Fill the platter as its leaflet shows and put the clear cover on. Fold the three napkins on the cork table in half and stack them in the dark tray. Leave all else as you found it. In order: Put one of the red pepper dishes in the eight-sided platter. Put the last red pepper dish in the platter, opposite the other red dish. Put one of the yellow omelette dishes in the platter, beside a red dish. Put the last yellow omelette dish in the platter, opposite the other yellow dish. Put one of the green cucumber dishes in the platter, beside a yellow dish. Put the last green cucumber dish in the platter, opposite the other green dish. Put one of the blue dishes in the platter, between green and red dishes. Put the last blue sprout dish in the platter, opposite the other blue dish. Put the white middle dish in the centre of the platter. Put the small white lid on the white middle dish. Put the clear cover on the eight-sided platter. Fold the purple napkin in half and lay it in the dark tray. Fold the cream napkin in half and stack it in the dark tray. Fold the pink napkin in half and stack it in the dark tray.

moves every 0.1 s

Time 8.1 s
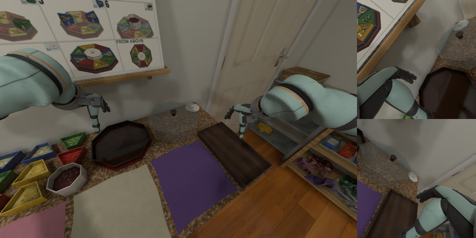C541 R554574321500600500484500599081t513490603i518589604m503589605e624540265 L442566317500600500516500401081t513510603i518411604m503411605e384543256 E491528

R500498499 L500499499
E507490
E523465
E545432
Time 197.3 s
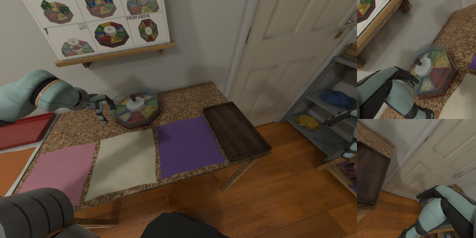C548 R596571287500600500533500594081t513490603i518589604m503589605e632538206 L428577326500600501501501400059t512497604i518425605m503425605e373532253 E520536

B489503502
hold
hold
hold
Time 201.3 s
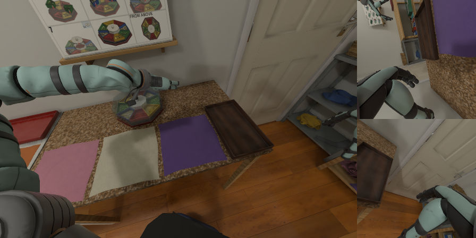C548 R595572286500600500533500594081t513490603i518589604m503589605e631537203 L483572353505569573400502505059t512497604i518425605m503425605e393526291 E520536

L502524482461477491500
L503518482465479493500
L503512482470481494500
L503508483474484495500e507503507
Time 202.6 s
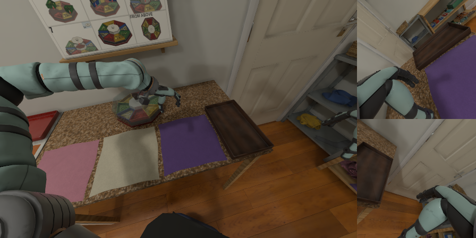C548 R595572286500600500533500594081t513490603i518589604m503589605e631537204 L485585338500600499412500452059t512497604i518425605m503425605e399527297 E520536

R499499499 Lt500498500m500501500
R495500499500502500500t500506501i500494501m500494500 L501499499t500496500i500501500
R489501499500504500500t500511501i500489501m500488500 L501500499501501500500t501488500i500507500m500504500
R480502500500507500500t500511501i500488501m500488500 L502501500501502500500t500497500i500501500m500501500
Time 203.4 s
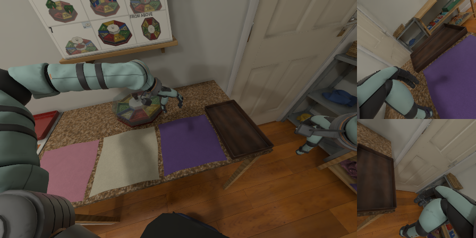C548 R574576287499600500556500583057t513506605i518575606m503576605e627540226 L488587339500600500409500458054t512494604i518427605m503427605e401528299 E520536

R453509501500516500500t501518498i500490500m500493500e468476559 L505503500500505500500
R453508501500516500500t500499500i500498500m500498500e462474556 L505503500500505499500
R454508501500515500500t500507499i500493499m500495499e455477552 L505503500500504499500
R454509501500515500500t499491500i500504499m500501500e451479547 L506503499500504500500
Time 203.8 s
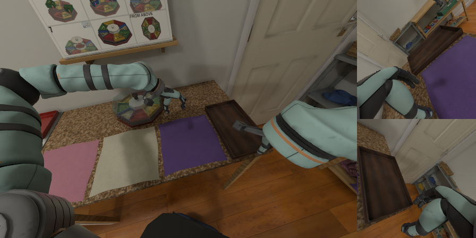C548 R554581288500600500574500567045t513513605i518568605m503571605e610529250 L490589339500600500406500465054t512494604i518427605m503427605e403530300 E520536

R455508501500516501500e447483541 L506503500500505500500
R455508502500516501500t500493500e445487535 L506503501501505500500
R454509502500515501500e444490529 L506503500501504500500
R454509501500515501500e445493523 L506503500500504500500
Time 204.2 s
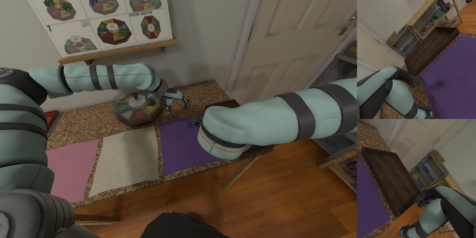C548 R534585289500600500588500547054t513506605i518573605m503573605e586522266 L493591339500600500404500471054t512494604i518427605m503427605e405532302 E520536

R455508500500515501500e444494517 L507503499500505500500
R456510501500516501500e447502514 L507504499500505500500
R457513501500515501500e452513512 L506506500501504500500
R464521501500511501500e461522510 L506514500500503500500
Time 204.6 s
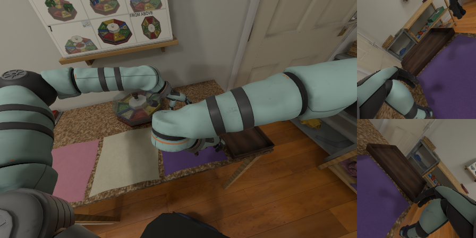C548 R514592290501600499597500525055t513506605i518573605m503573605e561523273 L496594340500600500402500478055t512494604i518427605m503427605e409534304 E520536

R474527501501507501500e472528508 L506520500500502500500
R485529501501503501500e484528506 L505523499
R493525500500501501500e492523504 L504519499
R497517499e497518503 L502514498
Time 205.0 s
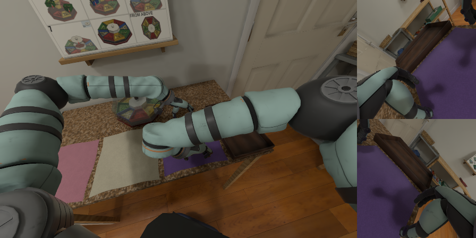C548 R508604291500600499598500520055t513506605i518573605m503573605e552533275 L497604340500600499402500479055t513494604i518427605m503427605e411538306 E520536

R499509499e499510501 L501508499
R500503500e500504500
hold
hold
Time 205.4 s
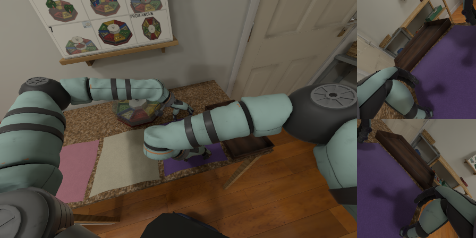C548 R508606291500600499598500521055t513506605i518573605m503573605e552536276 L497606340500600500402500479055t512494604i518427605m503427605e412540307 E520536

hold
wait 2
R501498498
R501497497
hold
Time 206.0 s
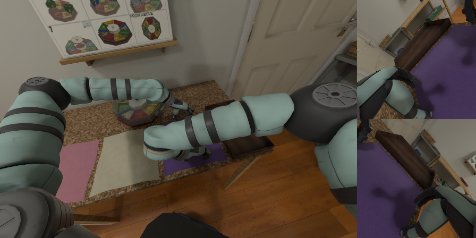C548 R508606291500600499598500521055t513506605i518573605m503573605e552535276 L497606340500600500402500479055t512494604i518427605m503427605e412540307 E520536

hold
hold
R501499499 L501500498
R501501499 L501501498
R501503500 L500502499
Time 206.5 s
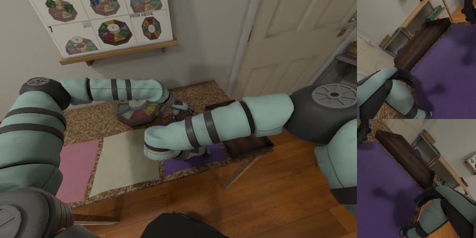C548 R508606291500600499598500521055t513506605i518573605m503573605e552536276 L497607340500600500402500479055t512494604i518427605m503427605e412540307 E520536

R500505501 L500504499
R500507501 L501506499
R500507500 L501507499
R501506500 L501506499
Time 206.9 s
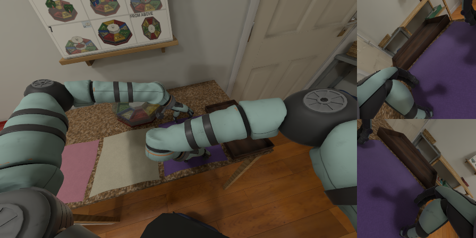C548 R508610292500600499598500521055t513506605i518573605m503573605e551538276 L498610340500600500402500479055t512494604i518427605m503427605e412542307 E520536

R501505500 L500504498
R500503500 L500503498
R500502499 L501502499
R501501499 L501500499
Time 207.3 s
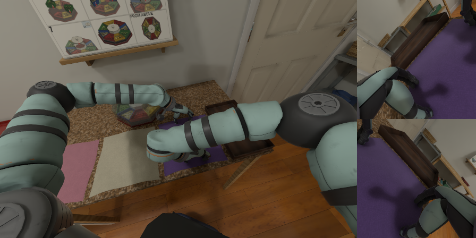C548 R508612292500600499598500521055t513506605i518573605m503573605e551540276 L498612340500600500402500479055t513494604i518427605m503427605e412543308 E520536

R501500499 L501500499
hold
L500499498
hold
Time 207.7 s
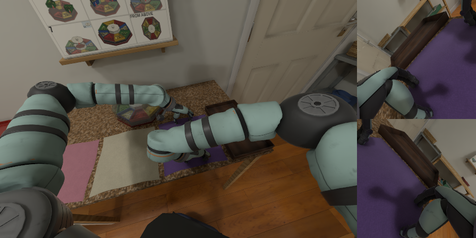C548 R508612292500600499598500521055t513506605i518573605m503573605e551540276 L498612340500600500402500479055t512494604i518427605m503427605e412543308 E520536

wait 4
R500500499
hold
R501500498 L501500499m501500501
hold
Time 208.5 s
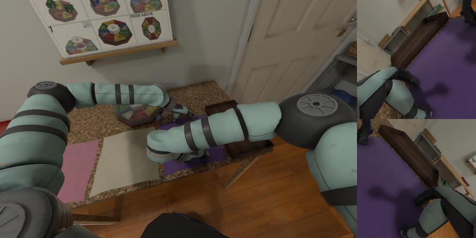C548 R508612292500600499598500521055t513506605i518573605m503574605e551540276 L498612341500600500402500479055t512494604i518427605m503427605e412544308 E520536

hold
R500501499
L500501498
hold
Rm499499501
hold
Rt500499500
Rt500503500i500496501m500497501 Lt500496500i500502500m500503500
Rt500509500i500490500m500492500 Lt500491500i500508500m500508500
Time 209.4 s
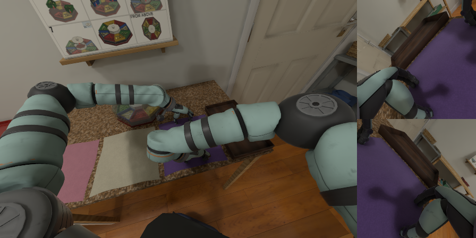C548 R508612292500600500598500521055t513506605i518573605m503574605e551540277 L498612341501600500402501479055t513494604i518427605m504427605e412544308 E520536

Rt500512500i500488500m500488500 Lt500487500i500511500m500512500
Rt500511500i500489500m500497500 Lt500488500i500512500m500506500
R500501499t500510500i500495500m500501500 Lt500497500i500502500m500502500
Rt500502500m500498500 Lt501492499i500505499m500505499
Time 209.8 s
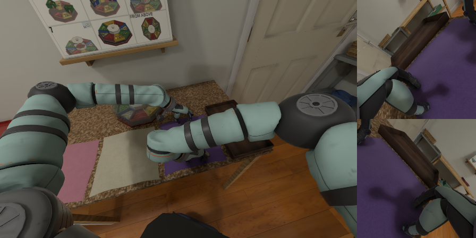C548 R508612292500600500598500521040t513514605i518560606m504571605e550540277 L498612341501600500402501479036t512483604i518439606m503431606e412544308 E520536

Rt501508499i500495499m500494500 Lt501486497i500508498m500509499
Rt501515497i500490498m500490499 Lt502483496i500511497m500511498
Rt502520495i499488497m500488498 Lt501484495i500510497m500510498
Rt501517495i499489497m500487498 Lt501489496i499507498m500509498
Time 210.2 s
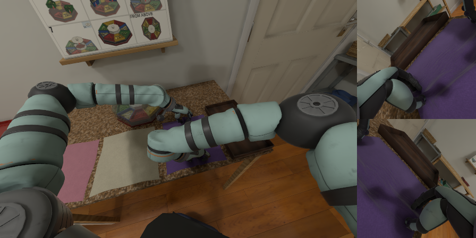C548 R508612292500600499598500521021t513526603i518551604m503568605e550540277 L498613341500600500402500479012t514468601i518449603m503438604e412544308 E520536

Rt501511497i500492498m500489499 Lt500493498i499505499m500508499
Rt500507498i500494498m500491499 Li500504500
Rt500505499i500495499 Lt500496500i500504500m500506500
Rt500506498i500493498m500494499 Lt500494499i500506499m500505500
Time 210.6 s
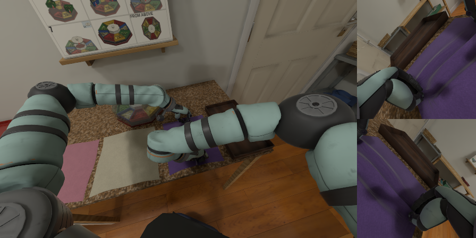C548 R508613292500600499598500521004t514534601i517546603m503556603e551540276 L497613340500600500402500479002t514463600i517452603m503445603e412544308 E520536

Rt500507498 Lt500493498i500507498m500505500
Rt501508498i500491498m500496500 Lt500492497i500508497m500504499
Rt501509497 Li500509497m500504499
Ri499490497m500497500 Lt500491496
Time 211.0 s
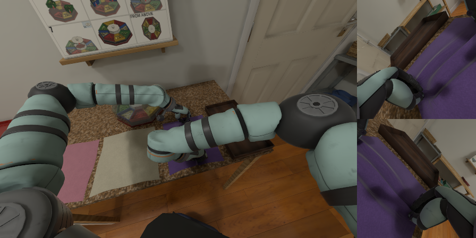C548 R508612292500600500598500521001t514535602i518546604m503551603e551540276 L497613341500600500402500479000t514463601i518452604m503450603e412544308 E520536

Rt500511496i498489496m500497500
Rm500497500 Li499509497
Ri499488496 Lt500490496m501503500
Rt502512495m500497499
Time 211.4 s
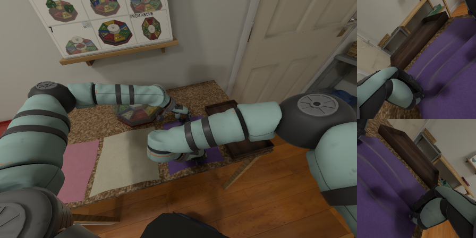C548 R508612292500600500598500521000t513535602i516546604m503549604e551540277 L498613341500600500402500479000t514463601i517453604m503450603e412544308 E520536

Ri500487495 Li500510496
Rt502513495i500487495m500497499 Lt501489496m500503499
hold
Lt500488495
Rt501514494i499487494m500497499 Li499511496m500504499
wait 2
R500501499 L500499498
R500499499 L500498498t500487495i499511496
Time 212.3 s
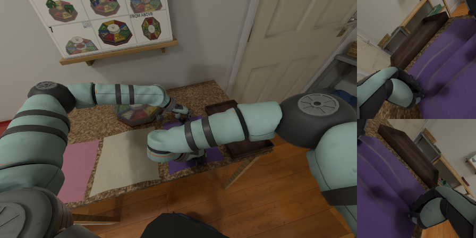C548 R508612292500600500598500521000t514534602i519544605m503548603e551540277 L497612341500600500402500479000t515464602i518453604m504452604e412544308 E520536

R500497499 L500495499m500504498
R500495499 L501493499
R500492498 L501491499t500486494i498512495m500505498
R501491498 L501490499
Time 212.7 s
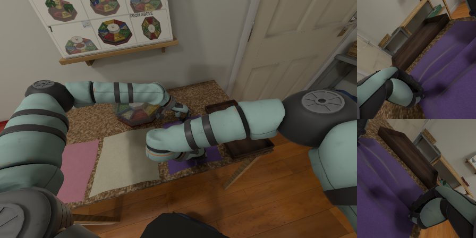C548 R508610292500600500598500521000t514534602i519544605m503548604e551538276 L498610340500600500402500479000t514463603i517453605m504453603e412543307 E520536

R501491499 L500490498i499513495
R501491499 L500491499
R500491499 L501492499
R500492499 L501492499t501486493i499514494
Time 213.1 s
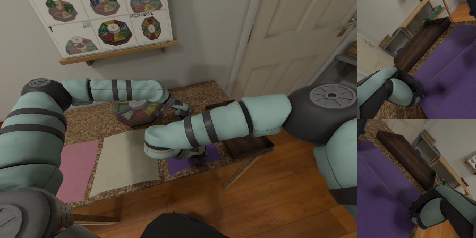C548 R508606292500600500598500521000t514534602i519544605m503548604e551536276 L498607340500600500402500479000t514463603i518453605m504454603e412541307 E520536

R501493499 L500493498
R501494499 L501494498
L501496499m500503499
R500498499 Lt501486494
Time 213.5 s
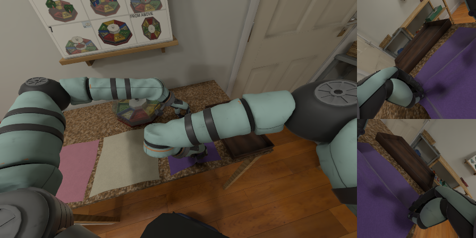C548 R508605292500600499598500521000t514534602i519544605m503548604e551534276 L498605340500600500402500479000t513462602i518453605m504454603e411540307 E520536

R500498499
hold
hold
hold
